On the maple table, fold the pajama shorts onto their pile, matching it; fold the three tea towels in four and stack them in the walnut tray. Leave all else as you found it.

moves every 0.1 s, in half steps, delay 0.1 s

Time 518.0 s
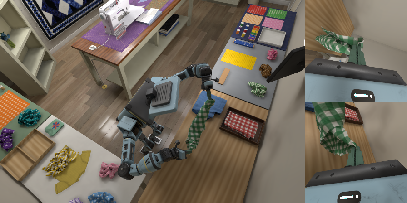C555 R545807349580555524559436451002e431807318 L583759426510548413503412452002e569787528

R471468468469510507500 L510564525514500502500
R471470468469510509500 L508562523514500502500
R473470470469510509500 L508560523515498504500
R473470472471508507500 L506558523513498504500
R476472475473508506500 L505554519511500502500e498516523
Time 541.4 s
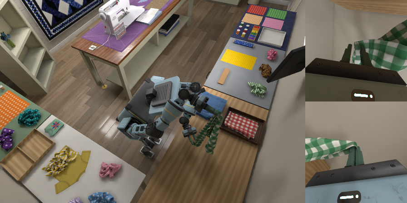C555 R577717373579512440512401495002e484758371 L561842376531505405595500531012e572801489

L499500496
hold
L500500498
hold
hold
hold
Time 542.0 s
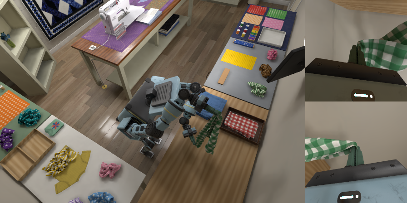C555 R577717373579512440512401495002e484758371 L561842375531505405595500531002e572801488

hold
hold
hold
hold
hold
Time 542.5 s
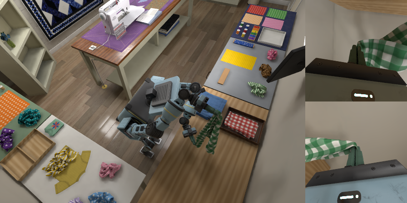C555 R577717373579512440512401495002e484758371 L561842375531505405595500531002e572801488

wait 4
R498502498 L501500506502502500500
L504500514504506499500
R495506497502498502500 L508498525506510499500
R491510495 L510496535508514497500
R489512492502496502500 L511492545510516496500e506478566
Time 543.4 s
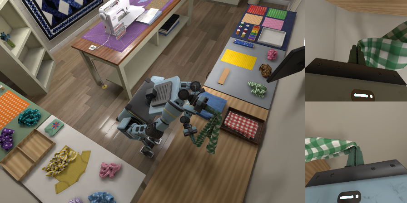C555 R576717373580513441513401495002e483759370 L561842378527508404596499527002e573800493

R486514490503496504500 L512492551510520496500e504478574
R484516486503496506500 L515490558509524494500
R482520487503494506500 L518490564509526494500
R482520487503494504500 L519486566507528493500
R481522485503494506500 L517486566505528491500
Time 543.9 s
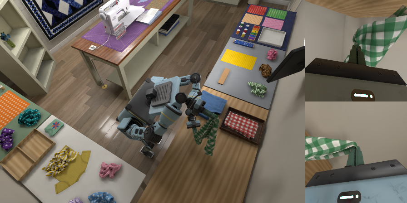C555 R572722370582518445517402493002e479762360 L566839394507516402600492506002e574799520

R482522487503494506500 L516488560503524491500
R484518486503496504500 L514488552501520494500
R484518486503496504500 L516488548501518492500
R481522485505494505500 L520486549498518490500
R479524483505494505500 L518484552496518488500
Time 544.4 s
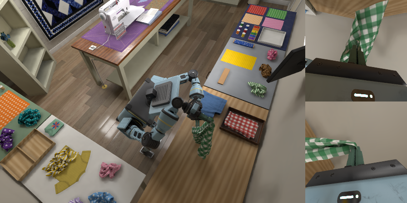C555 R567728366584522450521403492002e476765352 L571836410489519402598484486002e570822541

R479526481503496506500 L516480548496514486500
R479526483503496506500 L515478540496510485500
R479528481503496508500 L513476532497506482500
R476530477505496507500 L515476530501502480500e491484520
R474534474505496507500 L515472528504500477500e492468524
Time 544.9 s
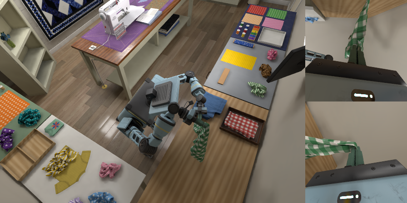C555 R562734362584528454526404490002e472768346 L575831421482518403593472477002e567828549

R471536472505496507500 L517468528506500473500
R471540470506496509500 L516466526507498470500
R469542469506496509500 L516464526509496470500
R468544467504498512500 L516464526514494471500
R468544467506498511500 L516462524514494471500
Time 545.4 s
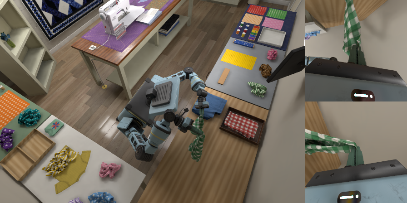C555 R554744354584536459534407486002e465775336 L579822428489527404584451476002e564820554

R469546471506496509500 L516462522516496471500
R469548471506496509500 L513464520518494471500
R471546470506496511500 L513464516518494473500
R473544472506496511500 L510464515516492475500
R474542476506496509500 L510466511515492479500
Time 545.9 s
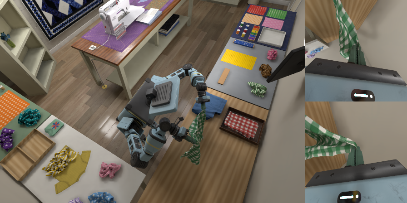C555 R546757346581546464543411483002e456783328 L583813434503543410570434472002e563811556

R476542477504498510500 L507470507515492481500e502466488
R479542481504498510500 L507472505518490483500e502466489
R479542483504496510500 L505472503518490485500e504466485
R479544483504496510500 L505474503518488485500
R479546483506496509500 L505474503520488485500
